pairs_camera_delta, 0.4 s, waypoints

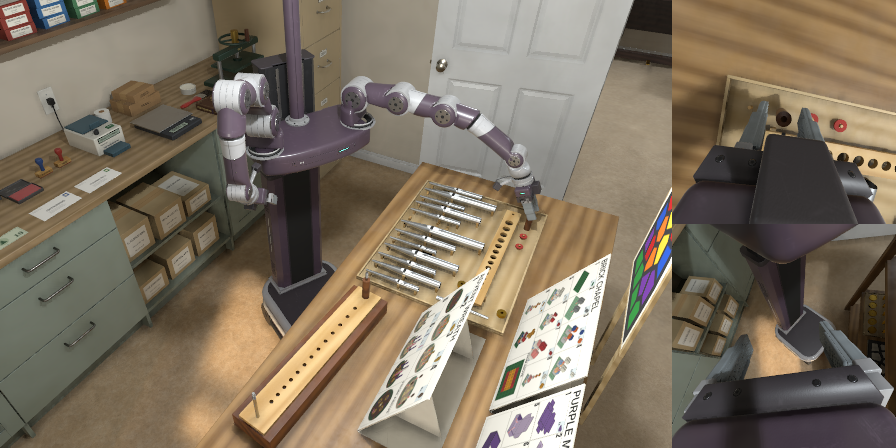R -258 -84 1674, 11 6 99, 99 10 -12, 94. L 684 -40 1722, 41 82 41, -45 57 -69, 44. Base. Camera 1147, 0 -77 -63

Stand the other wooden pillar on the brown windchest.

L: position x=+0 y=+19 z=+15 rotation rx=-0.1 ry=+0.1 rz=-0.1 | base forward=+0 left=+0 turn_left=+0.0
